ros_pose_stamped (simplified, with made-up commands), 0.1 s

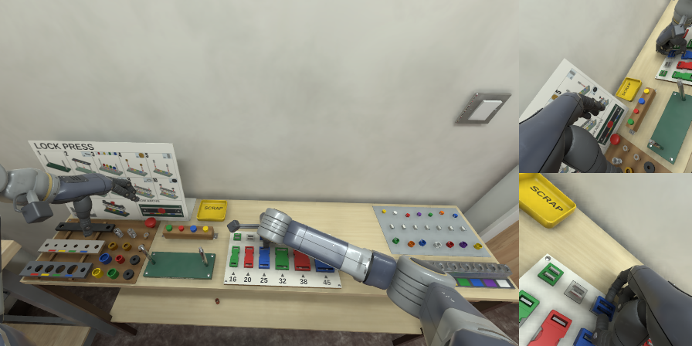R 491 1 813, -10 0 -99, 99 3 -10, 10, tips 18 29 107, 18 64 108, 7 44 65, -10 42 57, -22 42 52. L 408 367 1044, 0 0 -100, -87 50 0, 96, tips 15 12 123, 21 -106 124, 4 -106 125, -13 -107 122, -28 -104 102. Base. Camera 115 5 1481, 71 3 -70, 5 -100 0
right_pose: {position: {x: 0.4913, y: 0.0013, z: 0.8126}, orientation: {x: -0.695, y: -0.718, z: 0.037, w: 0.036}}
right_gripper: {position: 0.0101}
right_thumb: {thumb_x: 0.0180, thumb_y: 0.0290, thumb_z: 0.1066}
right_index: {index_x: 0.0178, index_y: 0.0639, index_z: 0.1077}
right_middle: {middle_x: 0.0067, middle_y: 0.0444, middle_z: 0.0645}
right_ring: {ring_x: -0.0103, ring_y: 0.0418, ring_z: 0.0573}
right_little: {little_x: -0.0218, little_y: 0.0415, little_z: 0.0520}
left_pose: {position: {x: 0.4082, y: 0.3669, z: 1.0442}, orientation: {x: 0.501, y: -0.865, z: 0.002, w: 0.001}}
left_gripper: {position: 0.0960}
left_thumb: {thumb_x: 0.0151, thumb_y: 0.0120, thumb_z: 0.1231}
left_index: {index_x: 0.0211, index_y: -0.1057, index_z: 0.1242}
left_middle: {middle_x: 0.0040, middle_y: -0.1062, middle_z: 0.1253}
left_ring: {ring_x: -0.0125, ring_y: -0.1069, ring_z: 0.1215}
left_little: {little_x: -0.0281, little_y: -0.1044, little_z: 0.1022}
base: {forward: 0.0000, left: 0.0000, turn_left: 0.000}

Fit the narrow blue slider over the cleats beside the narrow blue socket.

right_pose: {position: {x: 0.4913, y: 0.0012, z: 0.8100}, orientation: {x: -0.694, y: -0.718, z: 0.037, w: 0.036}}
right_gripper: {position: 0.0000}
right_thumb: {thumb_x: 0.0172, thumb_y: 0.0317, thumb_z: 0.1051}
right_index: {index_x: 0.0178, index_y: 0.0595, index_z: 0.1060}
right_middle: {middle_x: 0.0067, middle_y: 0.0444, middle_z: 0.0644}
right_ring: {ring_x: -0.0105, ring_y: 0.0420, ring_z: 0.0571}
right_little: {little_x: -0.0214, little_y: 0.0415, little_z: 0.0519}
base: {forward: 0.0002, left: 0.0000, turn_left: 0.000}
